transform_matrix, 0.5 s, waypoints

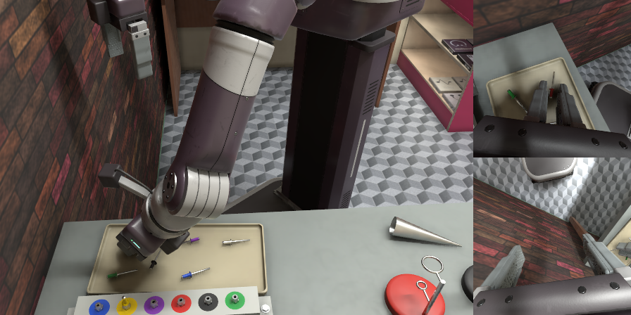R 413 -38 196, 0 0 -100, 0 100 0, 94. L 558 186 22, 20 -56 -80, -94 -34 0, 19. Camera 698 606 542, -49 -59 -65, -77 64 0
right matrix: -1.000 0.001 -0.002 0.413 0.001 1.000 -0.002 -0.038 0.002 -0.002 -1.000 0.196; gripper: 0.094
left matrix: 0.277 -0.940 0.201 0.558 -0.754 -0.342 -0.561 0.186 0.596 0.004 -0.803 0.022; gripper: 0.019

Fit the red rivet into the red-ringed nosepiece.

right matrix: -1.000 0.000 -0.001 0.413 0.000 1.000 -0.002 -0.038 0.001 -0.002 -1.000 0.196
left matrix: 0.278 -0.939 0.200 0.559 -0.753 -0.343 -0.561 0.186 0.596 0.005 -0.803 0.023; gripper: 0.000
